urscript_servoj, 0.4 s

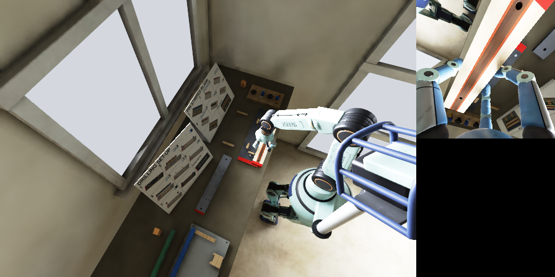R joints 14 -2 128 2 46 -16, 311 -82 140, -1 0 -100, 100 0 -1, 52, tips 0 -52 147, 18 14 144, -23 14 144. Torso joints 249. Base. Camera 321 528 1238, 22 -42 -88, -91 -42 -3
servoj([0.2469, -0.0306, 2.2334, 0.0425, 0.7968, -0.2755])
rq_move(162)
set_thumb([0.000, -0.052, 0.147])
set_index([0.018, 0.014, 0.144])
set_middle([-0.023, 0.014, 0.144])
set_torso([0.249])
set_base([0.000, 0.000, 0.0000])

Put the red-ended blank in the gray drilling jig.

servoj([0.2455, -0.0329, 2.2338, 0.0411, 0.7991, -0.2731])
rq_move(190)
set_thumb([0.000, -0.029, 0.144])
set_index([0.020, 0.000, 0.142])
set_middle([-0.025, 0.002, 0.142])
set_base([-0.010, -0.049, -0.0016])
